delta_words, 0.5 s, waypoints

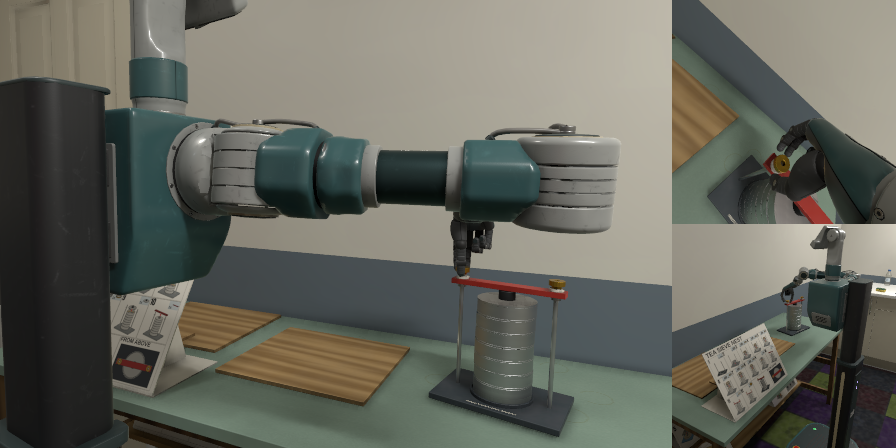R 249 166 899, 0 100 0, 30 0 95, 33, tips 15 23 124, 24 71 125, 6 71 125, -9 40 66, -21 39 60. Base. Camera 416, 0 10 100, 100 -2 0

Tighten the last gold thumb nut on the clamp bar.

R near 1 tipaway 1 ccw 53 tipright 1 close 15t500506500i500492500m500490500r500500500l500500500 B500500500
